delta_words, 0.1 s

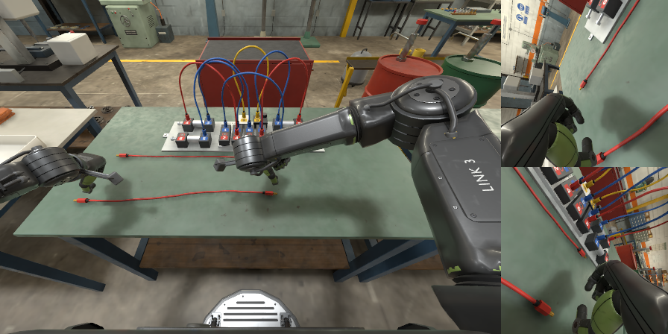R 87 458 367, 44 89 -8, 15 2 99, 13, tips 17 27 107, 17 67 108, 6 44 74, -10 40 66, -22 39 59. L -476 460 340, -45 89 -4, 8 -1 -100, 13, tips 17 -27 107, 17 -67 108, 7 -44 74, -10 -40 66, -22 -39 59. Base. Head 0 49. Camera 526, 0 75 66, 100 0 0

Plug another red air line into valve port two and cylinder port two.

R left 12 down 8 near 15 tipnear 4 ccw 3 tipright 8 open 1t500500500i500500499m499500500r500500500l500500500 L left 40 down 7 near 19 tipnear 4 cw 3 tipleft 8 open 1t501500501i500500500m500500500r500500500l500500500 B500500500
